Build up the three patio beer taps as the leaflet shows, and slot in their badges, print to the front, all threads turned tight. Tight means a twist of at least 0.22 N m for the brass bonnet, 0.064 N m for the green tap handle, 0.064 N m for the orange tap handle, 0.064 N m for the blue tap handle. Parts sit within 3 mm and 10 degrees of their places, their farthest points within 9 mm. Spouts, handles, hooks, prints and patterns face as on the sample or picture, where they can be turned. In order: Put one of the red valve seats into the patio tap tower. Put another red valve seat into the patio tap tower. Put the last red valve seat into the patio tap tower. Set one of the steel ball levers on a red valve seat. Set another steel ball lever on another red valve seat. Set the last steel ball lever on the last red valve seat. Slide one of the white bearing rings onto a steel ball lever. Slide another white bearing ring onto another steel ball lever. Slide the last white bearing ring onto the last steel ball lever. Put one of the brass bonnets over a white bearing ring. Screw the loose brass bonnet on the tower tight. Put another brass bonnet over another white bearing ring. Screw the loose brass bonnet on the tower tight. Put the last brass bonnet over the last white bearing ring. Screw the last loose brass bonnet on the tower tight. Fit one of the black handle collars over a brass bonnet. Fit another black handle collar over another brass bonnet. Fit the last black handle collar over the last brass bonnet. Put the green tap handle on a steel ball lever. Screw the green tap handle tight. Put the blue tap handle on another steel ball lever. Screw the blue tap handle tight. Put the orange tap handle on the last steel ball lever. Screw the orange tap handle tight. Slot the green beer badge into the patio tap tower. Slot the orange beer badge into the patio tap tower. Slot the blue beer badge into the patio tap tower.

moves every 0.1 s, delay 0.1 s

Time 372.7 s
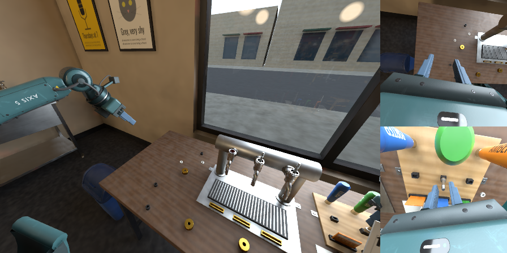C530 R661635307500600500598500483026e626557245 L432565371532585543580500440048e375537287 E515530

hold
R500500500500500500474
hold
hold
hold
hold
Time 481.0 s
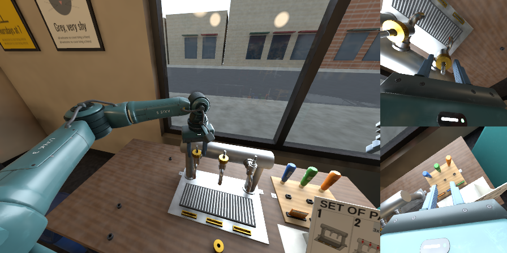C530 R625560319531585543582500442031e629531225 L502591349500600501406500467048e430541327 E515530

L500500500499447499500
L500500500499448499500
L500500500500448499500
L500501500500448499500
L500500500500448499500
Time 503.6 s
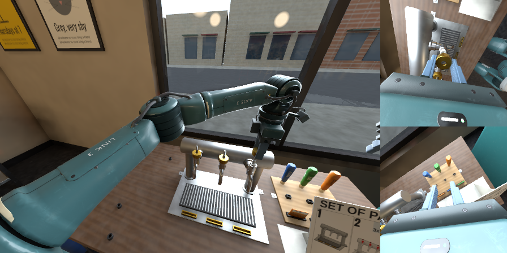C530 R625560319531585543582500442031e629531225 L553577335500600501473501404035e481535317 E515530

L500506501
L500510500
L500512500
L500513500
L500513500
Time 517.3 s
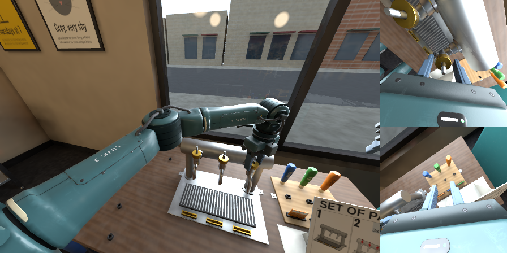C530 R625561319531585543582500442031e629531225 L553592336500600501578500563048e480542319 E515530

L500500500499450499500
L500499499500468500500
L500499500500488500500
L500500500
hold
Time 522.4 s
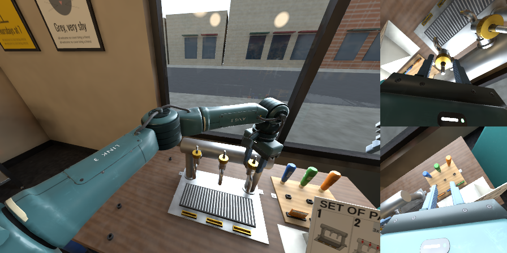C530 R625560319531585543582500442031e629531225 L553592336500600501458499591047e480542319 E515530

L500501500500446499500
L500501500499444499500
L500500499499444499500
L500500500499445499500
L500500500500445499500
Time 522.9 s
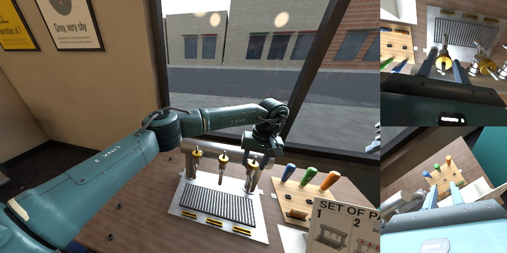C530 R625561319531585543582500442031e629531225 L553592336500600500401500514047e480543319 E515530

L500500500500444500500
L500500500500444500500
L500500500500444499500
L500500500500444499500
L500500500499444499500
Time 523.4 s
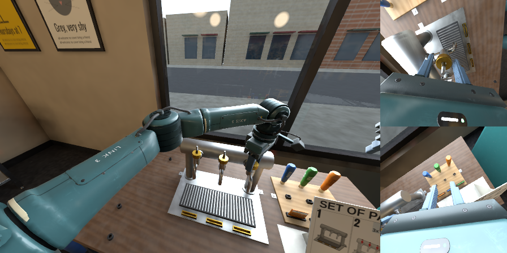C530 R625561319531585543582500442031e629531225 L553592336500600501438501422047e480543319 E515530

L500500500499445499500
L500500500500445499500
L500500500500444499500
L500500500500444499500
L500500500500444499500
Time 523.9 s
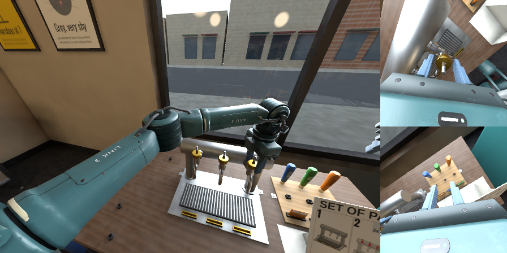C530 R625561319531585543582500442031e629531225 L553592336500600500535500406047e480543319 E515530

L500500500500444499500
L500500500500445499500
L500500500499445499500
L500500500499444499500
L500500500500444499500
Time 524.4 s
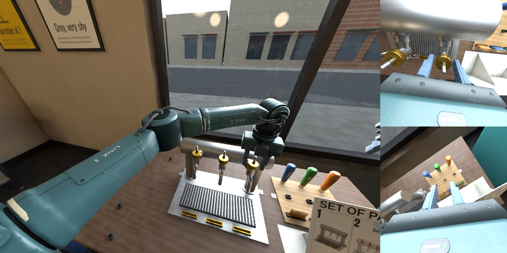C530 R625561319531585543582500442031e629531225 L553592336500600500598500483047e480543319 E515530

L500500500500444500500
L500500500499444499500
L500500500499444499500
L499500500500445499500
L500500500500445500500
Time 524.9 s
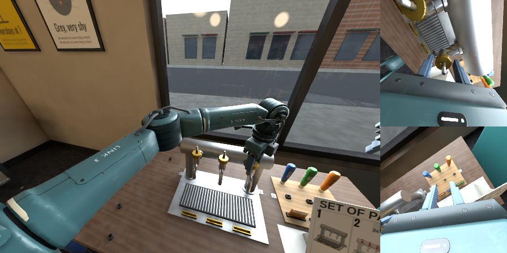C530 R625561319531585543582500442031e629531225 L553592336500600501565500576047e480542319 E515530

L500500500499448499500
L500500500499467499500
L500500500500488500500
hold
hold
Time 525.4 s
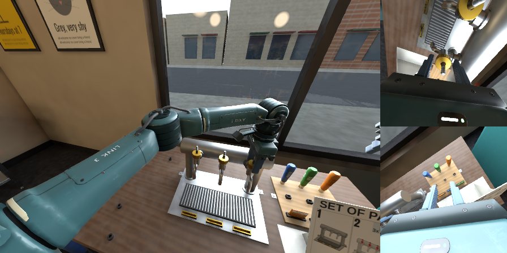C530 R625561319531585543582500442031e629531225 L553592336500600501510499600047e480542319 E515530

L500500500500500500477
hold
hold
hold
L500500501500504500500
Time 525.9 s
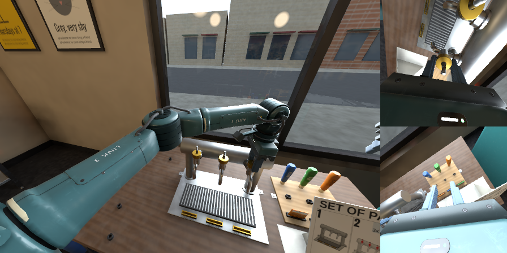C530 R625561319531585543582500442031e629531225 L553592336500600501510499600035e480542319 E515530

L500500501500522500500
L500500501500542500500
L500500501500552501500
L500500501501554501500
L500500501501554501500
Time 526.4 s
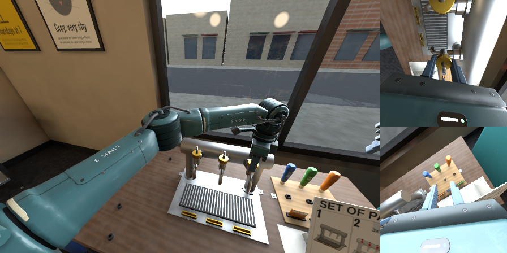C530 R625561319531585543582500442031e629531225 L553592336500600500565500576035e480542319 E515530

L500500501501554501500
L500500501501554501500
L500500501501554501500
L500500501501554501500
L500500501501554501500
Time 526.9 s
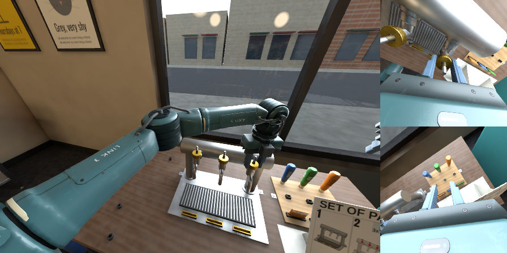C530 R625561319531585543582500442031e629531225 L553593336501600500599499485035e479542319 E515530

L500500501501554502500
L500500501501554502500
L500500501501553501500
L500500501501553501500
L500500501502554501500
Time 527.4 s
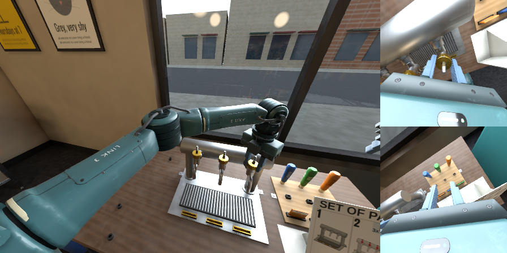C530 R625561319531585543582500442031e629531225 L553593335501600499541499409035e480542319 E515530

L500500501502554501500
L500500501502554501500
L500500501502554501500
L500500501502554501500
L500500501501554500500
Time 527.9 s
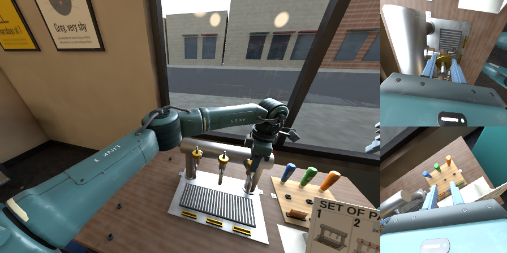C530 R625561319531585543582500442031e629531225 L553593336500600500445500416035e480542319 E515530

L500500501501554500500
L500500501501553500500
L500500500501554501500
L500500500501554501500
L500500500501554501500
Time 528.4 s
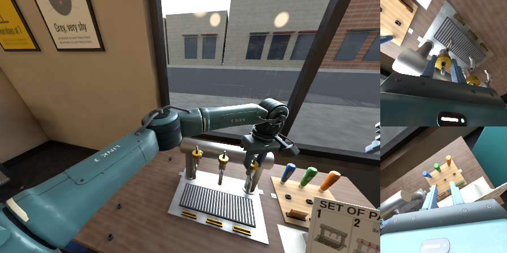C530 R625561319531585543582500442031e629531225 L553593336500600500400500501035e480542319 E515530

L500500500501554501500
L500500500501554501500
L500500500501550502500
L500500500500533501500
hold
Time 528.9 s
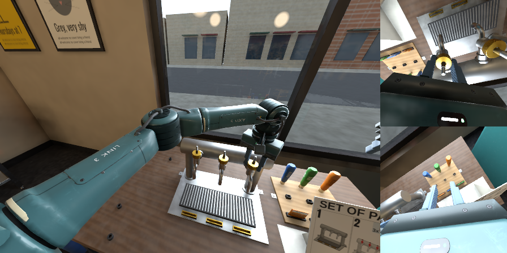C530 R625561319531585543582500442031e629531225 L553593336500600501441500581035e480542319 E515530

hold
hold
L499500500500501500519
hold
hold
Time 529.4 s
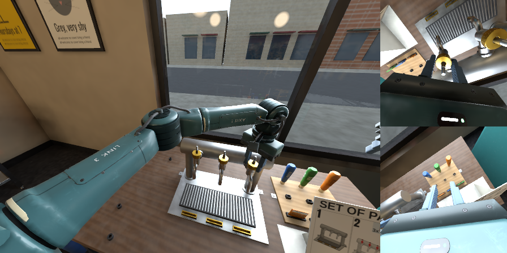C530 R625561319531585543582500442031e629531225 L553593336500600500445500583047e479542319 E515530

hold
hold
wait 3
L500500500500478500500e503504500
L500500500500456500500
L500501500500447499500
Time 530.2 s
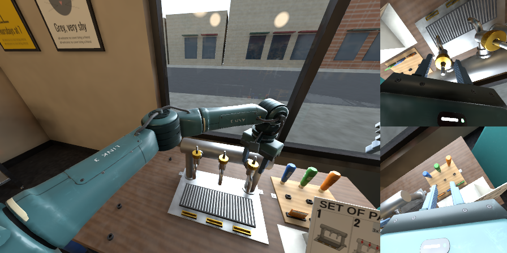C530 R625561319531585543582500442031e629531225 L553593336500600500428500570054e480543319 E515530

L500500500500447499500
L500500500499447499500
L500500500499447499500
L500500500500447499500
L500500500500447500500
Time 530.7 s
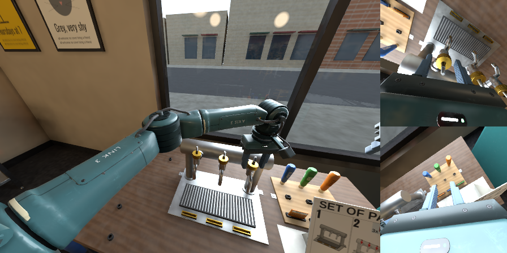C530 R625561319531585543582500442031e629531225 L553593336500600501402500478054e480544319 E515530

L500500500499447499500
L500500500499447499500
L500500500500446499500
L500500500500450499500
L500500500500469500500
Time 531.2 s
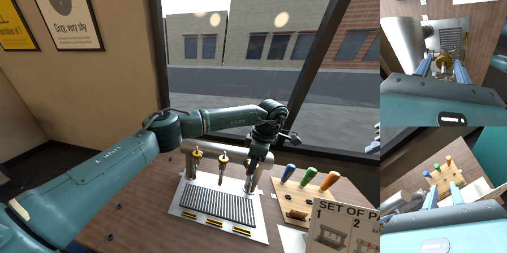C530 R625561319531585543582500442031e629531225 L553593336500600501464501407054e480544319 E515530

L500500500500489500500
L500500500500498500500
L500500500
hold
L500500500500497500500
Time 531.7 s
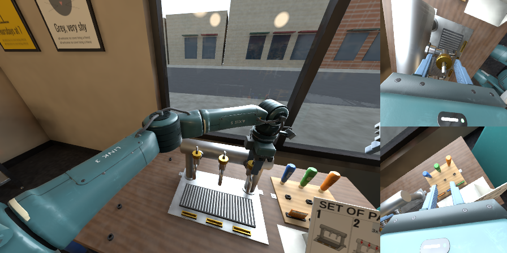C530 R625561319531585543582500442031e629531225 L553593336500600501483501402054e480544319 E515530

L500500500500479500500
L500500500500458499500
L500500500500449499500
L500500500499447499500
L500500500499447499500
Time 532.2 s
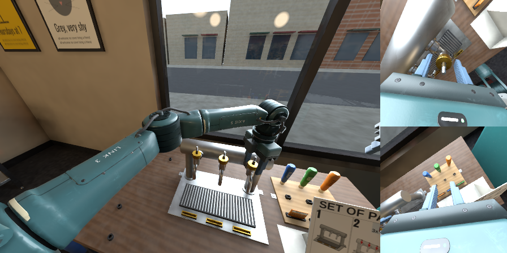C530 R625561319531585543582500442031e629531225 L553593336500600501542501409054e480544319 E515530

L500500500500447499500
L500500500500447500500
L500499500500450500500
L500494500500468499500
L500487500
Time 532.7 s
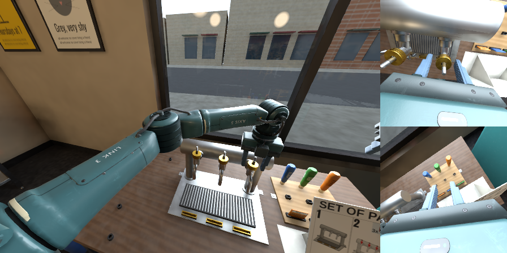C530 R625561319531585543582500442031e629531225 L553593336500600501598501480054e480543319 E515530

L500478500
L500471499500500500497
L497470499500498500500
L491473498500495500500
L478479497501492500500
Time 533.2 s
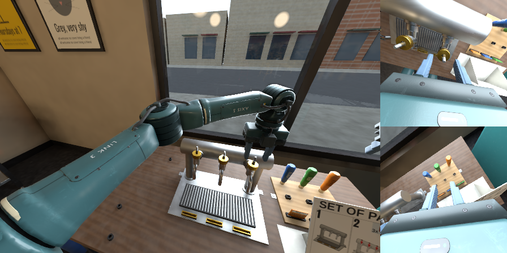C530 R625561319531585543582500442031e629531225 L552580335500600501599500486051e478536319 E515530

L466487495501490500500
L456497494501487500500
L450504494502485500500
L447511495502483500500
L447515496502483500500
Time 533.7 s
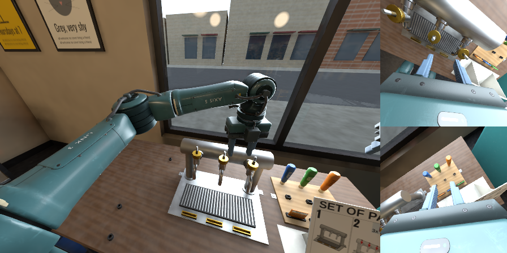C530 R625561319531585543582500442031e629531225 L530576332500600505600499509051e454536327 E515530

L447518496502482501500
L448520497501482501500
L449522498501481501500
L450523499502481502500
L451523499502481502500
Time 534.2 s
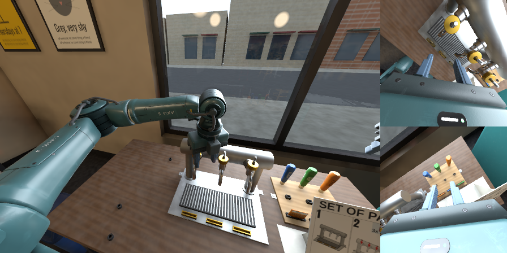C530 R625561319531585543582500442031e629531225 L503586331497600509591499542051e428541327 E515530

L452523499502482502500
L453523499502482502500e459507486
Re500503500 L454524499501481502500
L454524500501481502500
L454524501502482502500
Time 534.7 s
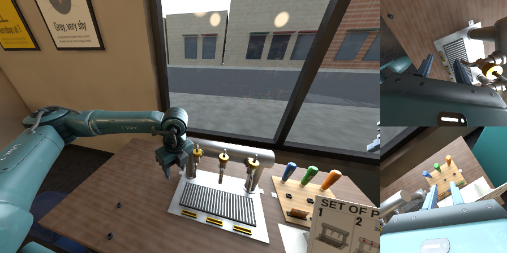C530 R625560319531585543582500442031e629531225 L477598330490599510571500571051e405544319 E515530

L453527500501482502500
L454526500501481502500
L453526500501481502500
L453527501501482503500
L453529501501482503500
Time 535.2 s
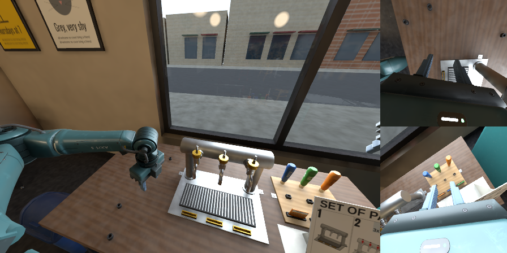C530 R625560319531585543582500442031e629531225 L451612330484598508542500591051e387550305 E515530

L454529501501482503500
L454529501501483502500
L455530501501484502500
L455532500500484502500
L458533500500484502500
